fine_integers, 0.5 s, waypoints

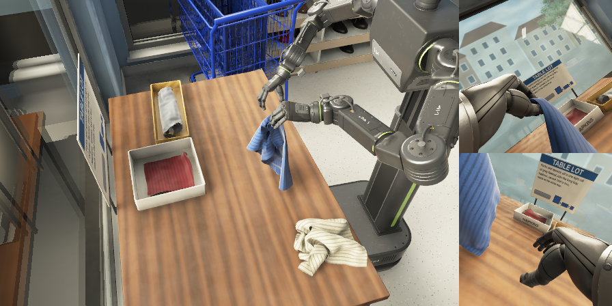R 450 -142 957, 5 39 -92, 99 8 9, 56, tips 13 5 104, 18 74 105, 3 73 105, -11 74 102, -23 73 92. L 520 97 1117, 62 -29 -73, -74 9 -67, 0, tips 12 -32 106, 14 -43 105, 3 -39 106, -11 -39 102, -24 -40 92. Base. Camera 793 921 1906, -11 -67 -74, -98 19 -3
45035,-14230,95731,-19206,-21302,-4855,5618,1258,477,10406,1763,7359,10523,335,7350,10487,-1094,7361,10186,-2251,7280,9230,51964,9747,111686,-16757,20529,-9478,0,1247,-3183,10603,1423,-4308,10541,317,-3949,10602,-1088,-3895,10230,-2356,-3969,9208,0,0,0

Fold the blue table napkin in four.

45189,-13464,94854,-19441,-21972,-3907,5586,1291,464,10440,1717,7422,10565,338,7355,10483,-1091,7365,10182,-2317,7526,9178,55981,9855,107311,-16763,20523,-9477,14,1493,-5632,9637,1661,-2973,9972,402,-3309,10258,-1078,-3857,10212,-2333,-4045,9200,5,-1,-1
